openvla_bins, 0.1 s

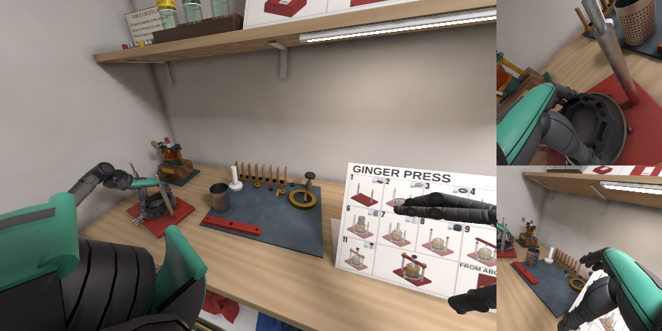R 253 119 230, -43 48 77, -16 -87 46, 96, tips 15 -12 123, 21 106 124, 4 106 125, -13 107 122, -28 104 102. L -378 147 686, 11 86 50, -56 47 -68, 96, tips 14 14 122, 21 -107 124, 4 -107 125, -13 -105 121, -28 -102 104. Base. Head 46 26. Camera 505, -7 -87 -49

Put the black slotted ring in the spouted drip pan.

128 128 128 128 128 128 255 128 128 128 128 128 128 128 128 128 128 128 128 128 128 128 128 129 129 128 128 128 240 128 128 128 128 128 128 128 128 128 128 128 128 128 128 128 128 128 128 128 128
